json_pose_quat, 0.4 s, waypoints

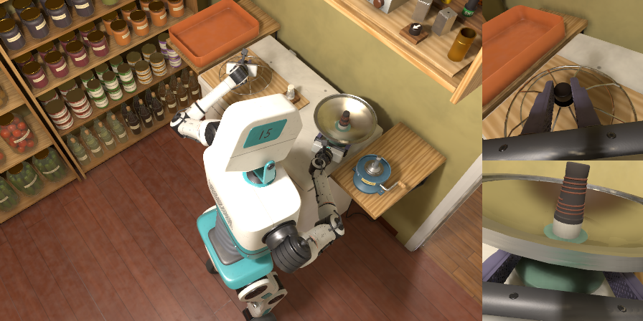R 605 233 29, 82 53 -21, 54 -84 1, 110. L 380 702 135, 48 68 -55, 82 -57 -1, 26. Base. Camera -261 -576 1582, 22 48 -85, 89 -45 -2
{"right": {"position": [0.605, 0.233, 0.029], "rotation": [0.175, -0.745, -0.221, -0.605], "gripper": 0.110}, "left": {"position": [0.380, 0.702, 0.135], "rotation": [0.221, -0.782, -0.405, -0.418], "gripper": 0.026}, "base": [0.000, 0.000, 0.000]}

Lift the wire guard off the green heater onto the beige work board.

{"right": {"position": [0.605, 0.231, 0.020], "rotation": [0.175, -0.752, -0.219, -0.596]}, "left": {"position": [0.375, 0.711, 0.095], "rotation": [0.221, -0.781, -0.407, -0.418], "gripper": 0.000}}
